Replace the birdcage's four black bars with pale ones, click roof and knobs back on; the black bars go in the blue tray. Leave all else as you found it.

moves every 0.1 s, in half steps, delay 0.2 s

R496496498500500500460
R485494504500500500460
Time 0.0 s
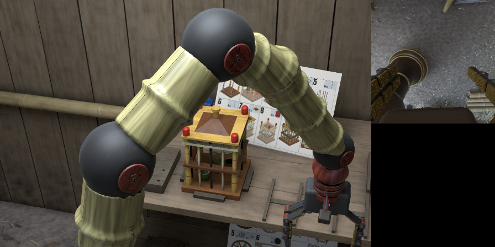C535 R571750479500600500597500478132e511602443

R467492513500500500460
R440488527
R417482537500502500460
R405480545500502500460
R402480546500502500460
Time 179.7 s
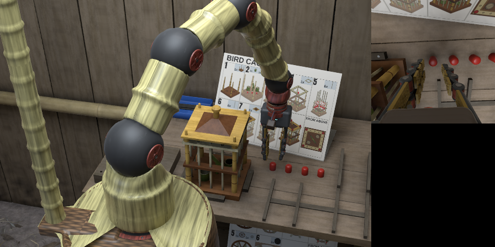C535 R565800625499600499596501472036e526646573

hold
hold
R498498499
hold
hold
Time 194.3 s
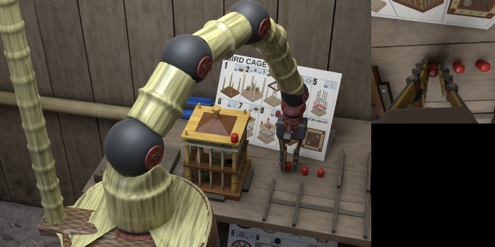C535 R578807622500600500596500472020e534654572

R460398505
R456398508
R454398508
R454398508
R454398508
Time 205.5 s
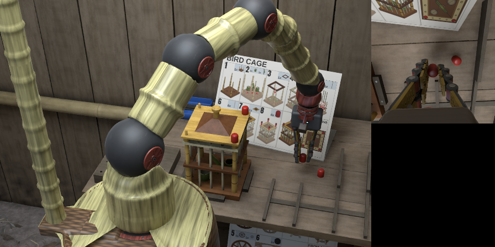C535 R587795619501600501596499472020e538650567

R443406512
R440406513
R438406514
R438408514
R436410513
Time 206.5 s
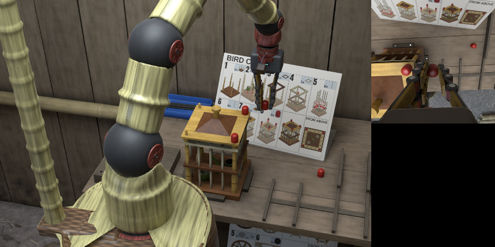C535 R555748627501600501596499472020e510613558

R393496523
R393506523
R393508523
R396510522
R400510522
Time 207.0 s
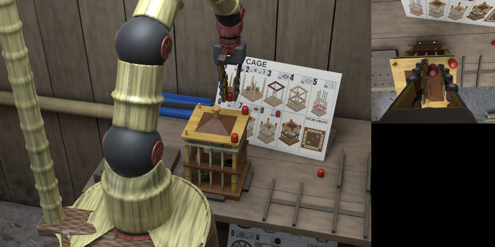C535 R527745634501600500596499472019e496608559

R419506516
R444504510
R473500505
hold
hold
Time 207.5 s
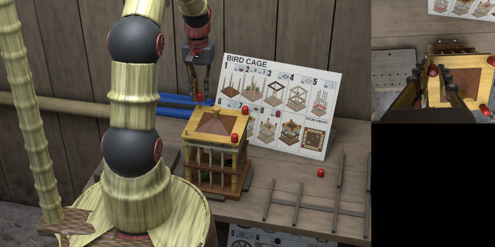C535 R505748639500600500596499472019e486608563

R502498496
hold
hold
hold
R502498496
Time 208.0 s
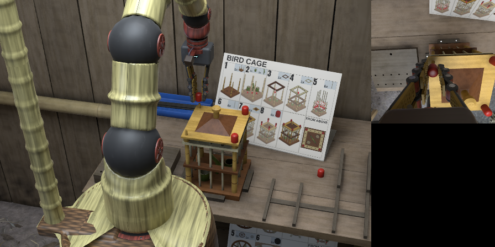C535 R505748640500600500596500472019e485609563

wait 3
R503500499
R504506502
R504512502
R502514501
R501514498
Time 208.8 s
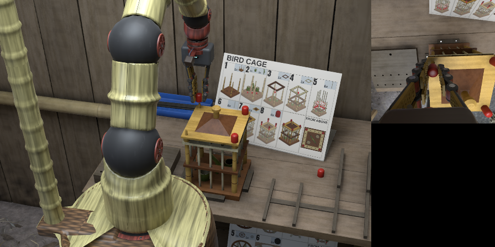C535 R505749640500600500596500472019e486609564

R500514496
R500508496
hold
hold
hold
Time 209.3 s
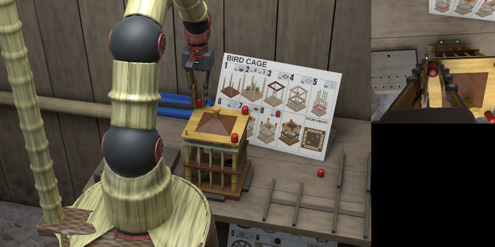C535 R505753640500600500596500472019e486611566

hold
hold
R504496497
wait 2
R502506496
R502516496
R502522496
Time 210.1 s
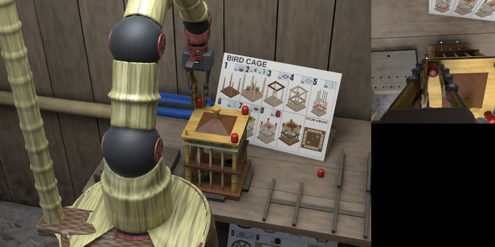C535 R506753640500600500596500472019e486611566

R502520496
R502516496
hold
R504510497
R504502497
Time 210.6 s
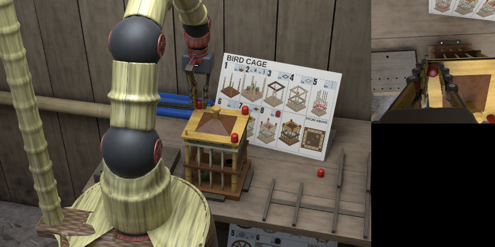C535 R505756640500600500596500472019e487613568

R504496497
R504490497
R502488496
hold
hold
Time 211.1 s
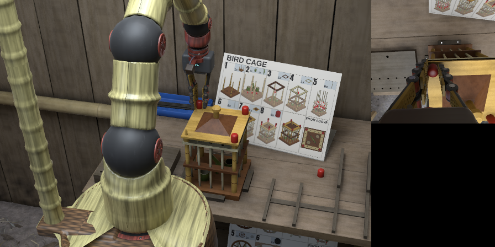C535 R506756640500600500596500472019e487613567

hold
hold
hold
hold
hold
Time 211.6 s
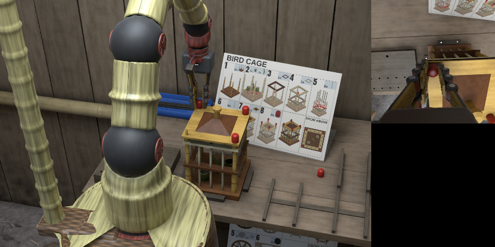C535 R506755640500600500596500472019e486612567

R501494498500500500516
R501496498
hold
R501496498
R502496496
hold
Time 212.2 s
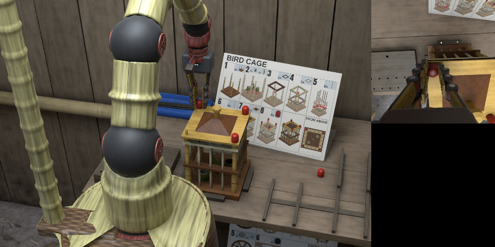C535 R506756640500600500596500472020e486613567

hold
hold
hold
hold
R501476498
R504454497
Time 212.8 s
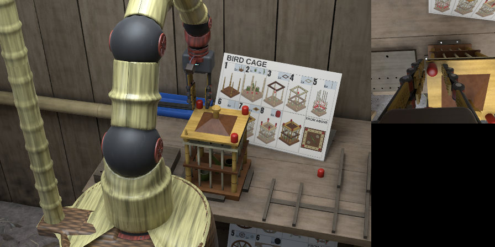C535 R506755640500600500596500472036e487613567

R513440495
R529444487
R560452482
R587466476
R603482472
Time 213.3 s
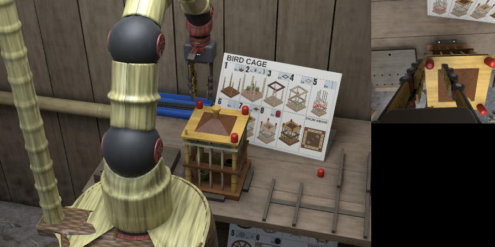C535 R508745639500600500596500472036e487607562

R608494470
R608502470
R606506469
R602516470
R599526470
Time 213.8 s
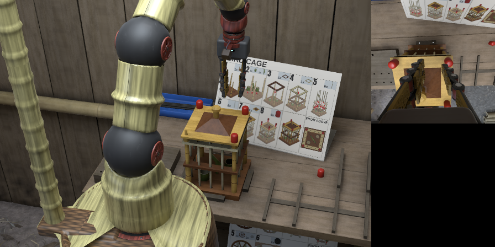C535 R535741633499600500596501472036e498607557

R594544472
R586558475
R578570478
R572576480
R566580479
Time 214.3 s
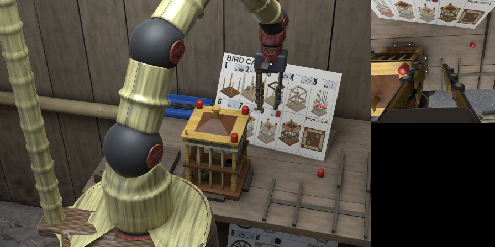C535 R561751625499600500596501472036e513616559

R563582480
R565582481
R565582481
R565582481
R565582481
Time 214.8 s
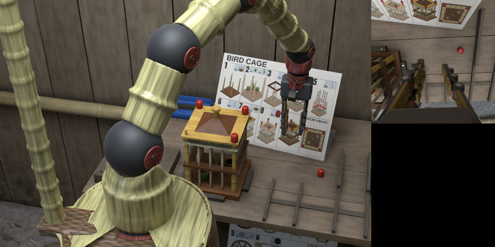C535 R580773620499600499596501472036e529632563

R565582481
R562578483
R549562486
R534542490
R516520494
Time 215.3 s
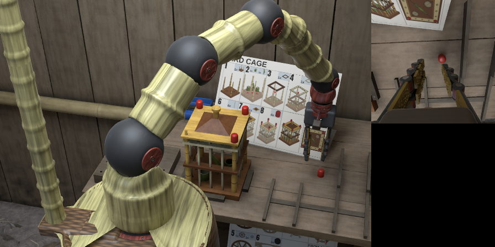C535 R599796615499600499596501472036e543653564

hold
R496496500
hold
hold
hold
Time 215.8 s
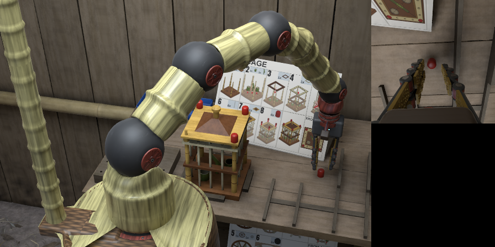C535 R604802614500600500596500472036e546659564

hold
R496496500
hold
hold
Re508502506
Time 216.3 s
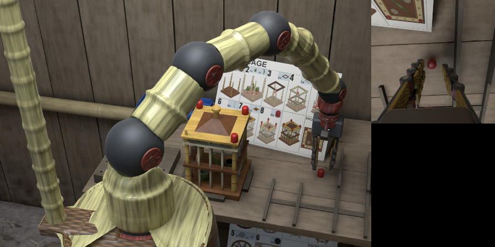C535 R604802614500600500596500472036e546660564

hold
R496506498
R496520500
R494534499
R496538498
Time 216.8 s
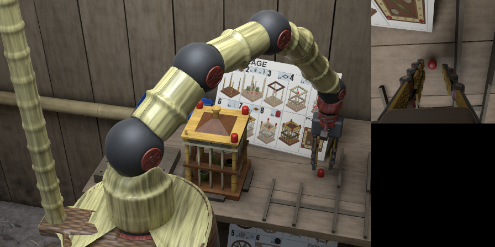C535 R604803614500600500596500472036e546659564

R498526499
R499510497
hold
hold
R496494498502500501464
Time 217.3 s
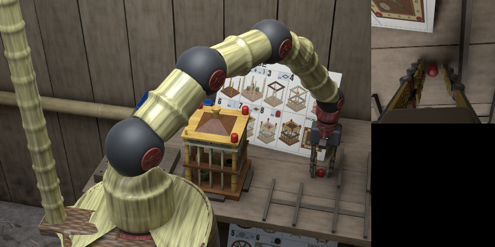C535 R603811614500600499596500472036e547666565

hold
R498496499
hold
hold
hold
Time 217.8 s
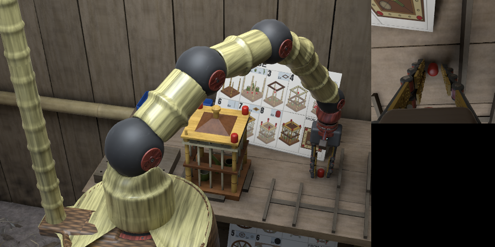C535 R603811614500600500596501472031e548666565

hold
hold
R498486499
R498466499
R490444497
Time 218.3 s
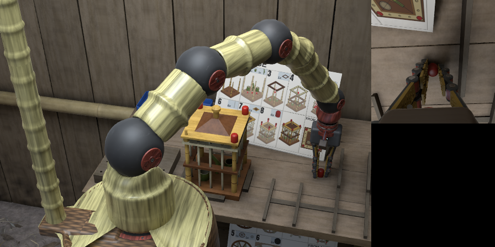C535 R603811614500600500596500472020e548666565

R476426495
R456418494
R438416494
R427420491
R420424490
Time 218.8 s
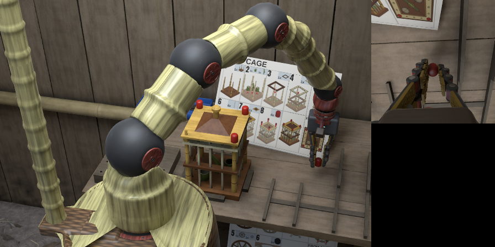C535 R599796614500600501596500472019e543652563

R419424492
R418426491
R419426489
R417428488
R416428490
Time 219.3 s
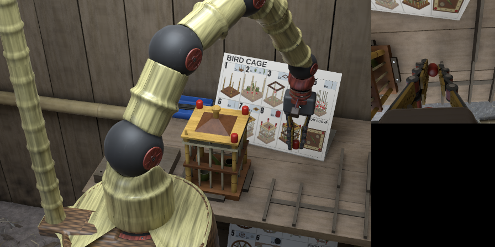C535 R578777612501600501596500472019e529629559

R418426491
R418424491
R418426491
R418426491
R418428491
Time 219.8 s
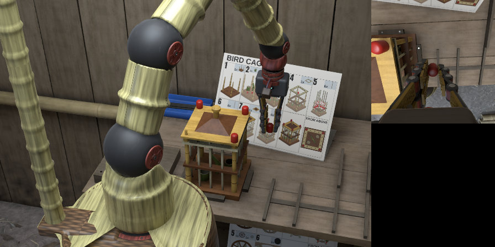C535 R557758610501600501596500472019e512611552

R414432489
R410436489497500501500
R405446489
R400462491499500502500
R398488490
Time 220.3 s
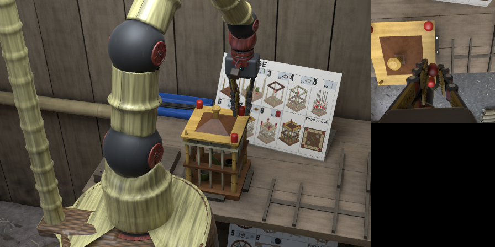C535 R534740608501600500596499472019e495598542

R399512488
R401532488
R408546488
R423548489
R444540491
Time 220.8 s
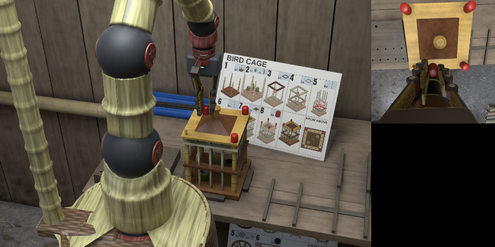C535 R507739605501600500596499472019e483594537

R467524495
hold
R500500496
hold
hold
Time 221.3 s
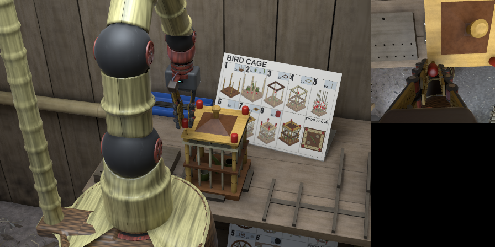C535 R494748604500600500596500472019e479596541

hold
hold
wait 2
R503500499
R502502501
R502508501
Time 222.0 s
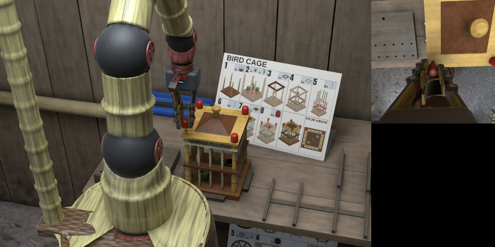C535 R494748604500600500596500472019e479596542

R503514499
R501518498
R501514498
R501506498
hold
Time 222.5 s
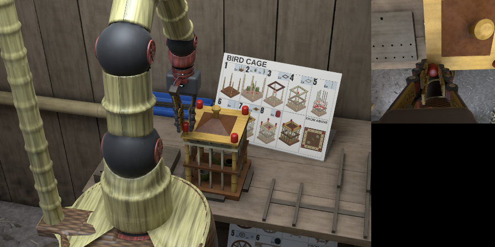C535 R494752605500600500596500472019e480598544

hold
R501506498
R501516498
R501522498
R501520498
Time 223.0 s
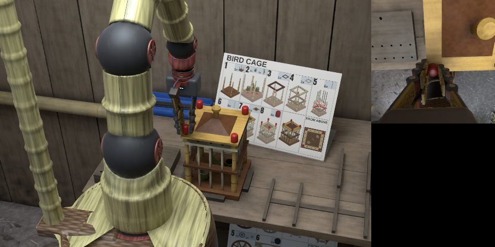C535 R494754605500600500596500472019e480599546

R501516498
hold
R501508498
R501500498
R502492496
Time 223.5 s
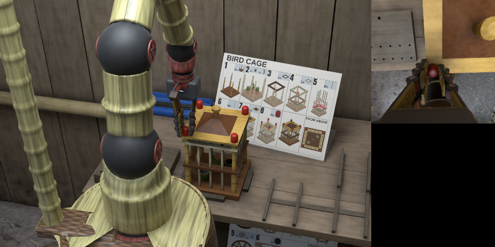C535 R494756605500600500596500472020e481600548

R502486496
R502486496
hold
hold
hold
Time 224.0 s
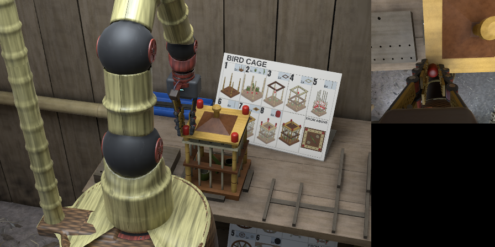C535 R495755605500600500596500472019e480600547

hold
R499490497
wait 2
R499492497500500500517
R499496497
hold
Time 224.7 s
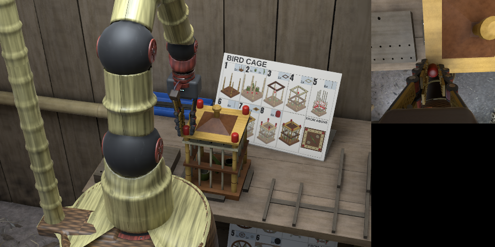C535 R495755605500600500596500472019e480600546

hold
hold
hold
hold
hold
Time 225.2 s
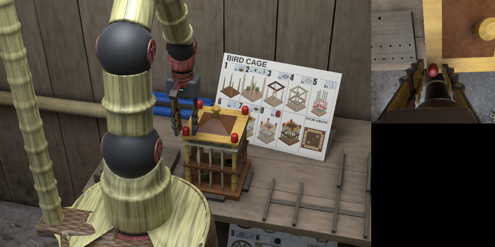C535 R494755605500600500596500472036e480600547

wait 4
R502496496
hold
hold
hold
R501480498
R502458496500500500540
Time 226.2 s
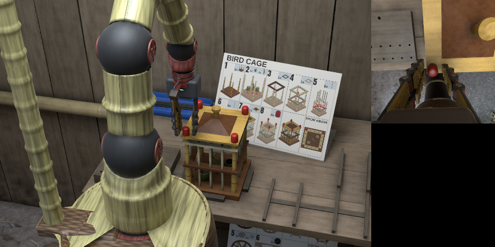C535 R495755604500600500596500472037e480600546

R504436491500500500540
R510422485500500500540
R517414475500500500540
R526410466500500500540
R531410459499500502540
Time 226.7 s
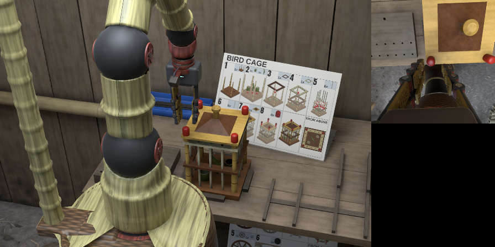C535 R496741602500600500596500472038e478594537

R531416459499500502540
R524434465498500499540
R517454475498500499540
R509476487498500499540
R504490495498500499540
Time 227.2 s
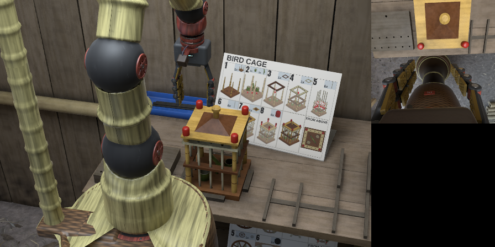C535 R502721593500600501596500472078e475585517

R501498498498500499540
R501498498500500500532
hold
Re505496513
hold
